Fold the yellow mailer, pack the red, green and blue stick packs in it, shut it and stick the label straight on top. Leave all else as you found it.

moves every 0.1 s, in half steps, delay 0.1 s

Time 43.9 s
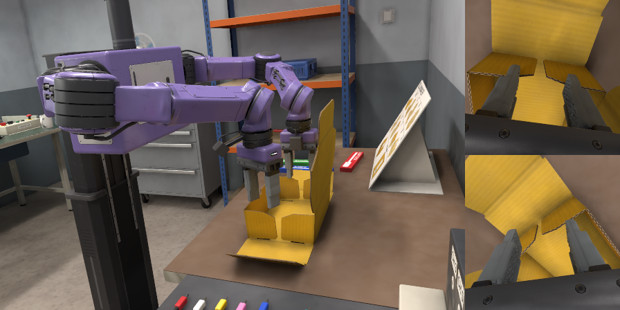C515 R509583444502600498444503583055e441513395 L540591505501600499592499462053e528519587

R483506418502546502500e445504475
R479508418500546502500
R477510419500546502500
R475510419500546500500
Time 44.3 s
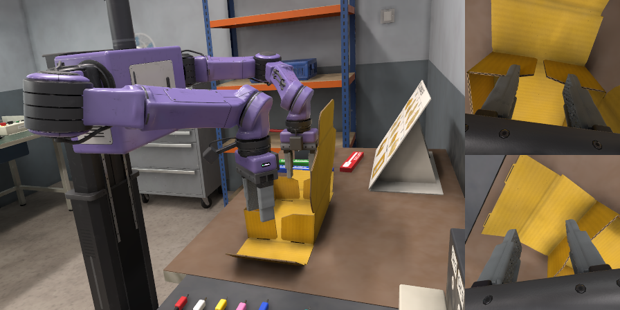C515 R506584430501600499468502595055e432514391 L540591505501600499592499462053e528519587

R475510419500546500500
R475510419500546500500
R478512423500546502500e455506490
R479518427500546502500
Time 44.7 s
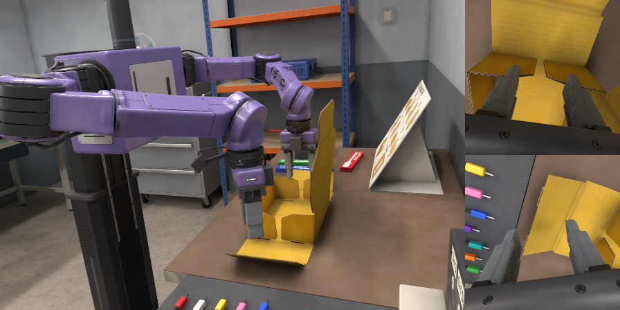C515 R501585417501600499494501600055e423513389 L540591505501600499592499462053e528519587

R482526434502546502500
R484540446502546500500
R489552459500546500500
R493562475500540500500
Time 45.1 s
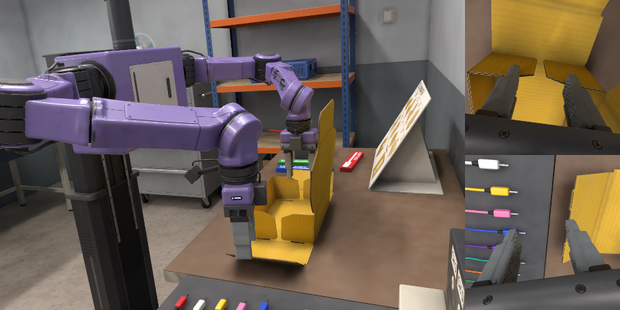C515 R498590406501600500521500598055e418515388 L540591505501600499592499462053e528519587

R498566486500532502500
R501566496
R502560500
R502540502500502500500e509520503
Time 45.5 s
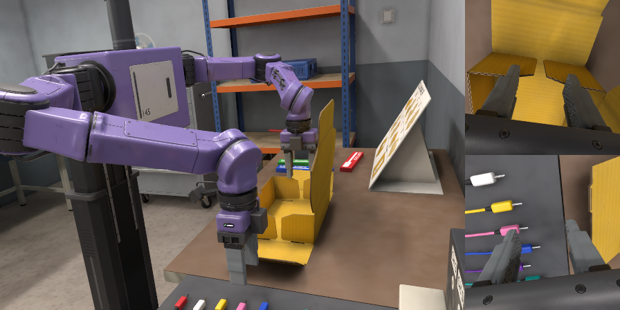C515 R497600404500600500538500593055e420517388 L540591505501600499592499462053e528519587

R504520501e504512501
hold
hold
R502502500
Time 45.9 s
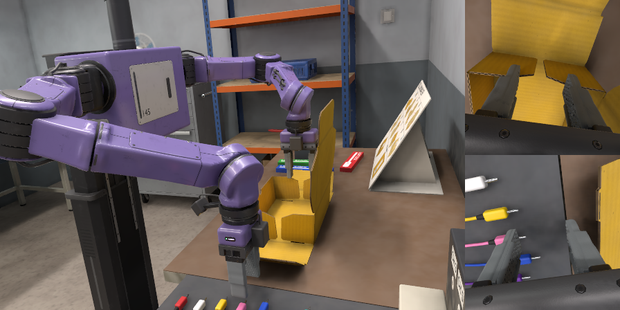C515 R497604404500600500538500592055e421519389 L540591505501600499592499462053e528519587

hold
R503502506
R509500517
R513496524504500497500
R515490526511500496500
R513486524523500492500
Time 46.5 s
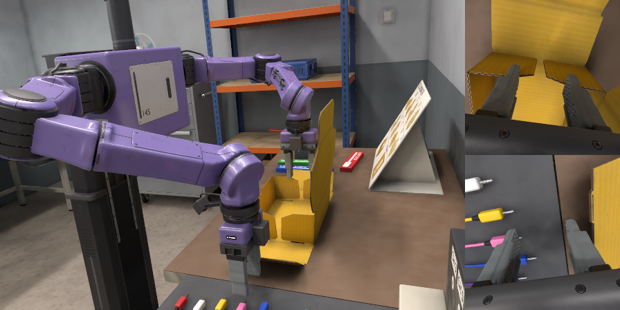C515 R498604407501600501538499592055e421519389 L540591505501600499592499462053e528519587

R513480526534500488500
R514476530540500485500
R516474534543500482500
R517472536543500482500
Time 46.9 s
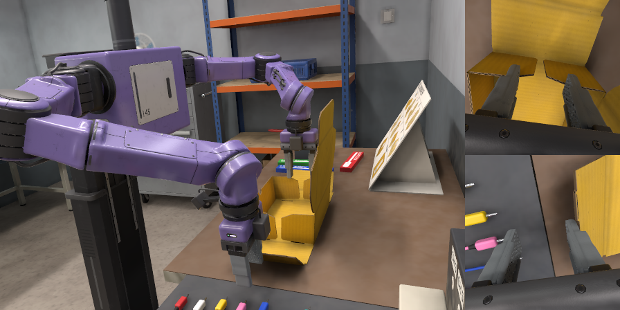C515 R500600411508598519537479590055e417519388 L540591505501600499592499462053e528519587

R519474539545500482500
R522472543542500482500
R522474545536500485500
R525470548528500489500e496510501
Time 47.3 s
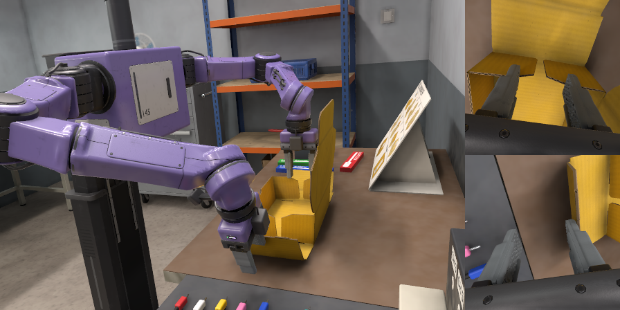C515 R502596418518589542534454582055e414520388 L540591505501600499592499462053e528519587

R526468556521502492500
R528468564513500496500
R530468566 L496524501
R531474568
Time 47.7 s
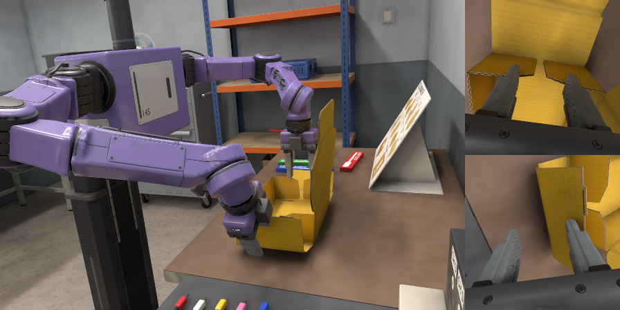C515 R506590427522582552531443576054e416520388 L540591505501600500593499462053e528519587

R531480570502500500500
R531488572
R531496572e540506507
R531504572500500500500e547508510
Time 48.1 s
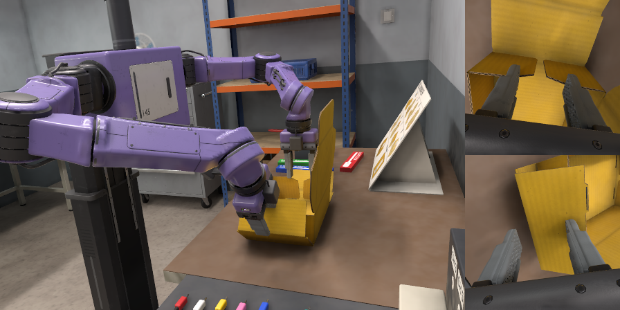C515 R511587438522582553531443576055e422520389 L540591505501600499593499462053e528519586

R531512570e547512512
R530518566e549510513
R527524558e545514514
R520526543494500503500
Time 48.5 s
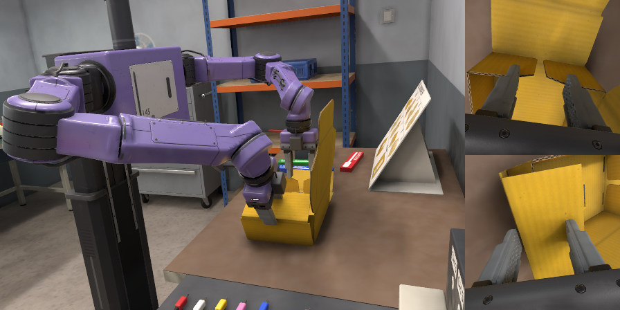C515 R516588450522582553531443576055e430522391 L540591505501600499593499462053e528519586

R515520526487500504500
R508516513475500511500
R505516507466500514500
R503516506460500517500
